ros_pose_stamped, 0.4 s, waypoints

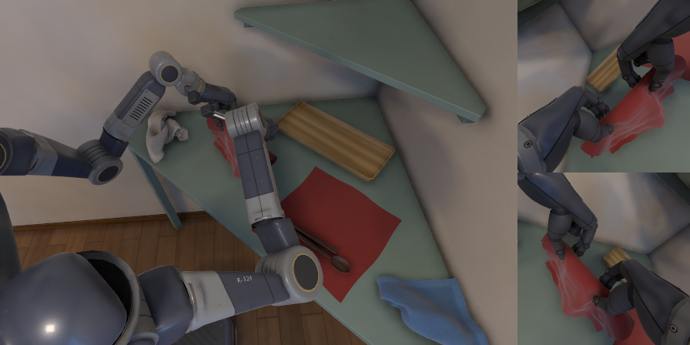R 563 9 119, -4 14 -99, 95 31 0, 9, tips 19 29 125, 24 57 125, 7 50 125, -10 43 56, -22 42 51. L 575 121 120, -5 -13 -99, -93 36 0, 8, tips 17 -29 125, 24 -55 126, 6 -49 125, -10 -43 56, -22 -42 51. Base. Camera 158 -403 776, 42 42 -81, 66 -75 -5
right_pose: {position: {x: 0.5628, y: 0.0091, z: 0.1192}, orientation: {x: -0.584, y: -0.809, z: -0.042, w: 0.058}}
right_gripper: {position: 0.0091}
right_thumb: {thumb_x: 0.0188, thumb_y: 0.0294, thumb_z: 0.1249}
right_index: {index_x: 0.0241, index_y: 0.0573, index_z: 0.1250}
right_middle: {middle_x: 0.0070, middle_y: 0.0497, middle_z: 0.1253}
right_ring: {ring_x: -0.0100, ring_y: 0.0433, ring_z: 0.0558}
right_little: {little_x: -0.0219, little_y: 0.0418, little_z: 0.0508}
left_pose: {position: {x: 0.5753, y: 0.1209, z: 0.1199}, orientation: {x: 0.563, y: -0.823, z: 0.041, w: 0.057}}
left_gripper: {position: 0.0081}
left_thumb: {thumb_x: 0.0169, thumb_y: -0.0288, thumb_z: 0.1253}
left_index: {index_x: 0.0243, index_y: -0.0549, index_z: 0.1258}
left_middle: {middle_x: 0.0061, middle_y: -0.0488, middle_z: 0.1254}
left_ring: {ring_x: -0.0100, ring_y: -0.0434, ring_z: 0.0558}
left_little: {little_x: -0.0216, little_y: -0.0415, little_z: 0.0513}
base: {forward: 0.0000, left: 0.0000, turn_left: 0.000}

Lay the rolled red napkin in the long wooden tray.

right_pose: {position: {x: 0.6011, y: 0.0083, z: 0.1298}, orientation: {x: -0.584, y: -0.809, z: -0.043, w: 0.056}}
right_gripper: {position: 0.0006}
right_thumb: {thumb_x: 0.0159, thumb_y: 0.0425, thumb_z: 0.1219}
right_index: {index_x: 0.0232, index_y: 0.0524, index_z: 0.1240}
right_middle: {middle_x: 0.0060, middle_y: 0.0437, middle_z: 0.1234}
right_ring: {ring_x: -0.0102, ring_y: 0.0436, ring_z: 0.0556}
right_little: {little_x: -0.0215, little_y: 0.0418, little_z: 0.0507}
left_pose: {position: {x: 0.6127, y: 0.1208, z: 0.1297}, orientation: {x: 0.563, y: -0.824, z: 0.042, w: 0.056}}
left_gripper: {position: 0.0000}
left_thumb: {thumb_x: 0.0160, thumb_y: -0.0468, thumb_z: 0.1203}
left_index: {index_x: 0.0224, index_y: -0.0470, index_z: 0.1227}
left_middle: {middle_x: 0.0054, middle_y: -0.0426, middle_z: 0.1219}
left_ring: {ring_x: -0.0101, ring_y: -0.0437, ring_z: 0.0555}
left_little: {little_x: -0.0209, little_y: -0.0414, little_z: 0.0510}
base: {forward: 0.0001, left: -0.0001, turn_left: 0.000}
